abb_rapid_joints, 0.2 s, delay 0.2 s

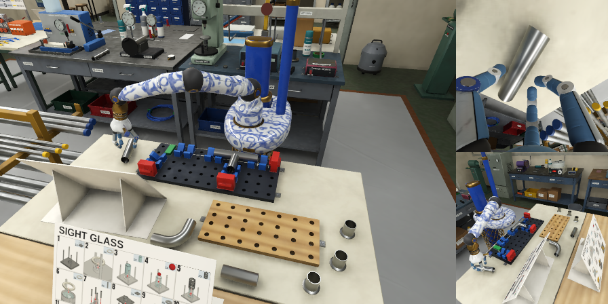R joints 32 64 -55 67 52 62 -12, 381 -546 56, 5 -18 -98, 30 -94 18, 39, tips 0 -56 147, 11 7 147, -12 7 147. Torso joints 538. Base. Camera 1297 224 818, -77 -21 -60, -25 97 -1
MoveAbsJ [32.1,63.7,-54.6,66.8,52.0,62.0,-12.4], vmax, fine, tool0;
g_MoveTo 39.1;
Set_thumb [0.0,-56.2,146.9];
Set_index [11.3,6.8,146.8];
Set_middle [-11.6,6.7,146.6];
Set_torso [538.0];
Set_base [0.0,0.0,0.0];

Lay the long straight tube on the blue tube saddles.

MoveAbsJ [31.9,65.1,-54.1,68.7,54.6,59.5,-14.8], vmax, fine, tool0;
Set_thumb [0.0,-56.4,147.1];
Set_index [10.7,7.6,147.0];
Set_middle [-10.9,6.4,146.6];
Set_base [0.0,0.1,0.0];
